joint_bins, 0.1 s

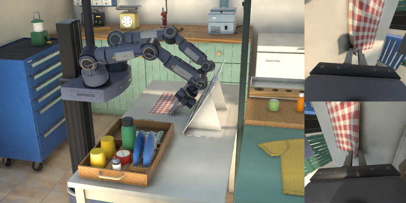R joints -7 83 -11 45 -4 95 -81, 503 -127 25, -64 0 -76, 76 0 -64, 16. L joints 7 82 21 47 -33 98 -69, 501 149 25, -64 0 -77, -77 0 64, 16. Torso joints 591. Base. Camera 929 -1923 844, -27 88 -38, 96 28 -4

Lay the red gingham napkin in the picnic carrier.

124 122 127 134 131 126 140 130 126 127 128 123 129 133 127 37 128 128 128 128
